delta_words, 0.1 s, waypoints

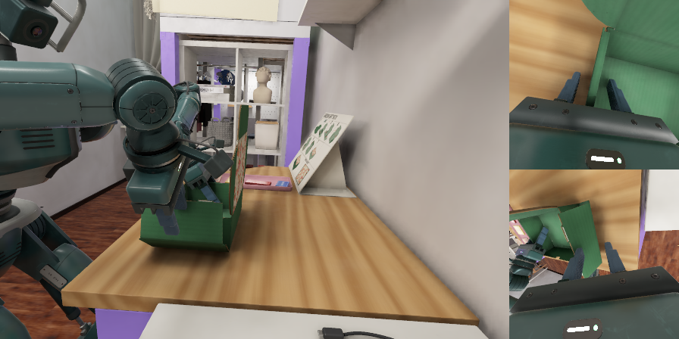R -116 176 412, 2 86 51, -4 51 -86, 39. L -84 261 723, 55 83 3, -3 5 -100, 50. Base. Camera 285, 1 23 97, 100 -5 0

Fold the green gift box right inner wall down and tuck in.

R right 4 up 11 away 53 tipaway 0 open 18 L right 1 down 9 away 2 tipright 1 B500500500
